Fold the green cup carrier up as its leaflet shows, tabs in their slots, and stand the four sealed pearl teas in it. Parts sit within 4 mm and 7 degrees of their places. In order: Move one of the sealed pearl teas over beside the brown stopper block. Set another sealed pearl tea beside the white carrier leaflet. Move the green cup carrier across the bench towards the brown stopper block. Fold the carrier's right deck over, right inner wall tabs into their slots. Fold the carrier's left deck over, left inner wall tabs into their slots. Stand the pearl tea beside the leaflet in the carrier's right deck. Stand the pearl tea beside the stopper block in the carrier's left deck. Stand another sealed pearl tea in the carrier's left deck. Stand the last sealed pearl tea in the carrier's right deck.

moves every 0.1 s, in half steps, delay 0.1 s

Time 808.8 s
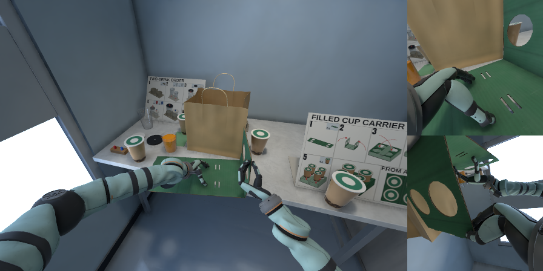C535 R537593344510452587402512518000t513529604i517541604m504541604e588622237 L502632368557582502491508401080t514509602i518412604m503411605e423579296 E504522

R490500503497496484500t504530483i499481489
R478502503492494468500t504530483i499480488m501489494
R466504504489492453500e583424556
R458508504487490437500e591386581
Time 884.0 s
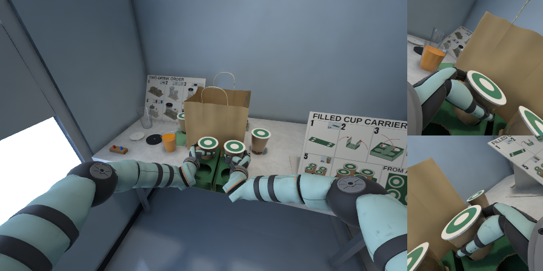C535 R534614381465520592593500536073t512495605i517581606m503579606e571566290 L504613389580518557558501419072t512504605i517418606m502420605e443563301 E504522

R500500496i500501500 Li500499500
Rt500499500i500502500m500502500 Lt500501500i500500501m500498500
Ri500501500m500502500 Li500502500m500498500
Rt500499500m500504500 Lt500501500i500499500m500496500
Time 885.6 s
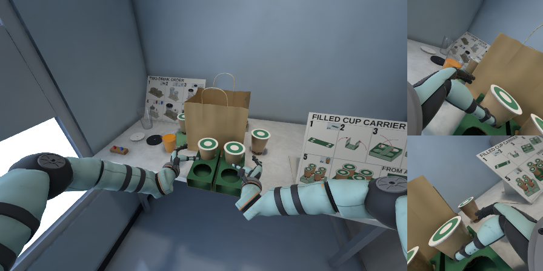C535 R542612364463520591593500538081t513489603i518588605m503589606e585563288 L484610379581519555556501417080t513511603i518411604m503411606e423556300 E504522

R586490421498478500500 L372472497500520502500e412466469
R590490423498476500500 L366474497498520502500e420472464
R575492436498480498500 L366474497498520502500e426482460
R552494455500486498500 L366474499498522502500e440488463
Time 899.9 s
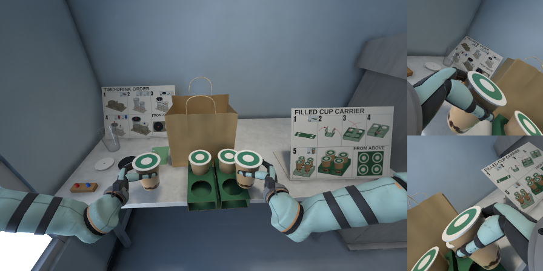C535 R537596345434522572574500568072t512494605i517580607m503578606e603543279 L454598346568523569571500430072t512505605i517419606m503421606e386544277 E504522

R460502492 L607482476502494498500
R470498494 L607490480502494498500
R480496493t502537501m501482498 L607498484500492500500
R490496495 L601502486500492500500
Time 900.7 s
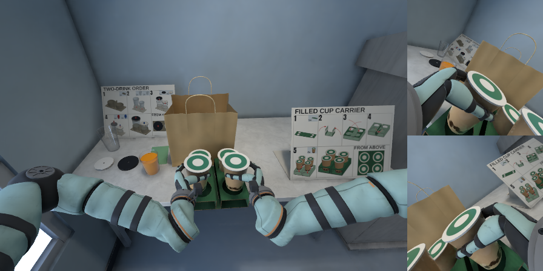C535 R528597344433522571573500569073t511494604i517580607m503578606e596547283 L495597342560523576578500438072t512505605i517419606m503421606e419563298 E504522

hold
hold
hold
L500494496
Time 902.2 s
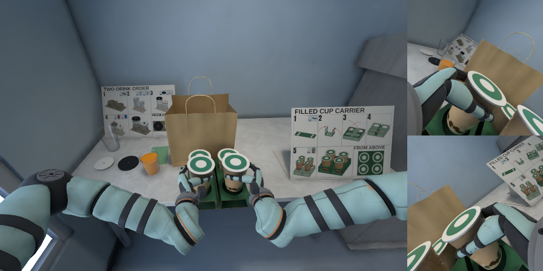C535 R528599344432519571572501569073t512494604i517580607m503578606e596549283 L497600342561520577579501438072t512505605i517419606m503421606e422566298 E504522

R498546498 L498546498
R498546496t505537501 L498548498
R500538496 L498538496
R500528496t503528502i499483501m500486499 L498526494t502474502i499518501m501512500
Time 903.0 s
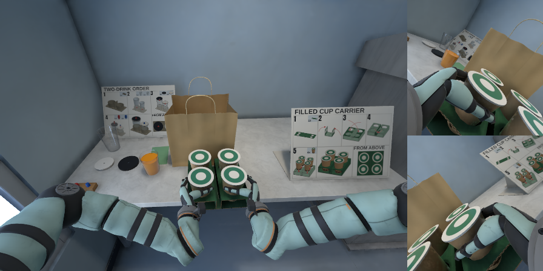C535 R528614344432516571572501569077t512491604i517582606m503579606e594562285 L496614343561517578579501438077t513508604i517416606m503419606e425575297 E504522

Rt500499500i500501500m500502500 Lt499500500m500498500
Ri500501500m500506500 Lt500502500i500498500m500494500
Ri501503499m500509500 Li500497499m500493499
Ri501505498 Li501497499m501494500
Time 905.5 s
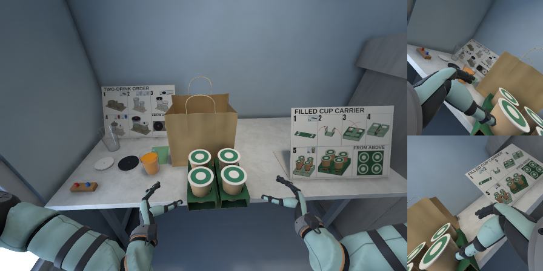C535 R554604329432516571572502569081t513490603i518589604m504590605e615547268 L472604324561517578579501438080t513510603i517411604m503410606e400569288 E504522

hold
hold
hold
hold
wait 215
done
